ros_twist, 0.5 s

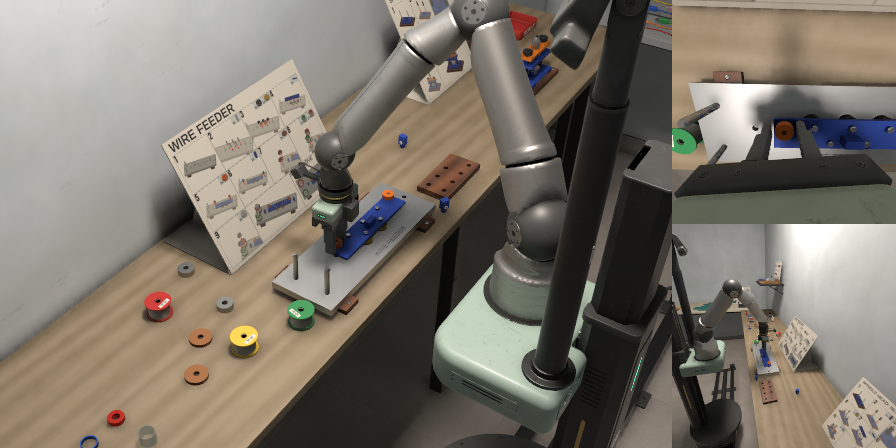R 438 54 62, 0 0 -100, 12 -99 0, 34. Base. Camera -342 1155 1201, 45 -63 -63, -82 -58 0

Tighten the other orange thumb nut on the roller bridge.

twist: {linear: {x: 0.000, y: 0.000, z: 0.000}, angular: {x: 0.00, y: 0.00, z: 0.01}}
gripper: {position: 0.000}
cmd_vel: {linear: {x: 0.000, y: 0.000}, angular: {z: 0.000}}
